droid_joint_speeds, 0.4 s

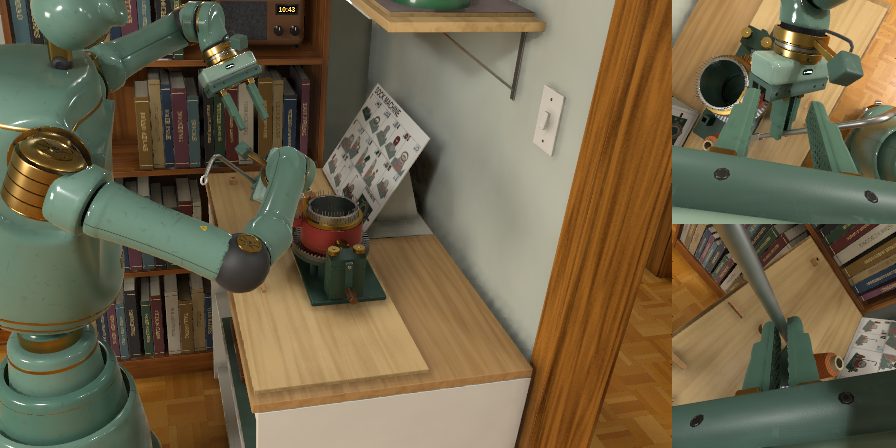R joints 76 21 -75 97 121 -58 94, 437 108 221, -20 83 -52, 40 55 73, 8. L joints 114 46 -74 132 117 -90 -137, 420 78 378, 41 -43 -81, -90 -34 -28, 41. Torso joints 285. Base. Camera 282 -1269 882, 20 85 -48, 98 -20 6

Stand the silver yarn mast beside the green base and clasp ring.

[0.19, 0.14, -0.02, -0.05, 0.57, 0.01, 0.89, 1.00, 0.00, 0.00, 0.00, 0.00, 0.00, 0.00, 0.00, 0.63, 0.000, 0.000, 0.000, 0.000]
